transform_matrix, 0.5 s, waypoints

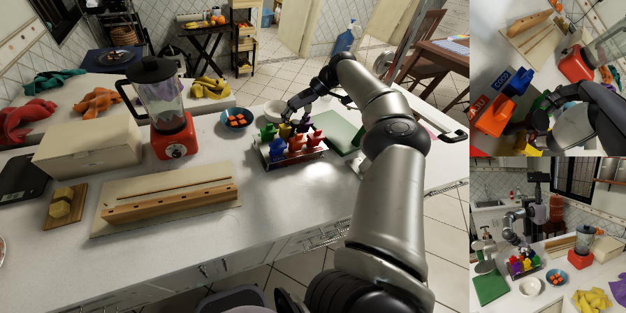R 543 -357 149, -1 -1 -100, 16 99 -2, 35, tips 13 15 104, 20 63 105, 5 63 105, -8 34 55. Base. Head -16 50. Camera 125 -24 564, 61 -18 -77, -28 -96 0
matrix: -0.988 0.157 -0.010 0.543 0.157 0.988 -0.014 -0.357 0.008 -0.016 -1.000 0.149; gripper: 0.035; thumb: 0.013 0.015 0.104; index: 0.020 0.063 0.105; middle: 0.005 0.063 0.105; ring: -0.008 0.034 0.055
base: 0.000 0.000 0.000
head: -0.283 0.880

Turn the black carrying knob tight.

matrix: -0.987 0.160 -0.012 0.543 0.161 0.987 -0.018 -0.358 0.009 -0.020 -1.000 0.149; gripper: 0.030; index: 0.020 0.057 0.105; middle: 0.005 0.056 0.105
